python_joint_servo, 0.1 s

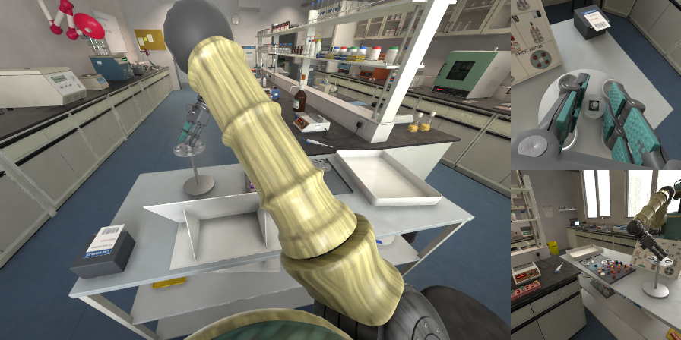R joints 132 -4 -25 73 55 -96 43, 848 -226 273, -19 67 -72, 96 28 0, 29. Torso joints 593. Base. Head -37 36. Camera 120 -53 607, 65 -49 -59, -60 -80 0
arm.servo_j([2.303, -0.067, -0.437, 1.266, 0.957, -1.676, 0.757])
arm.gripper.move(0.029)
torso.move(0.593)
base.move(0.000, 0.000, 0.000)
head.move(-0.646, 0.627)

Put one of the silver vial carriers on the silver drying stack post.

arm.servo_j([2.268, -0.069, -0.435, 1.288, 0.968, -1.639, 0.718])
arm.gripper.move(0.018)
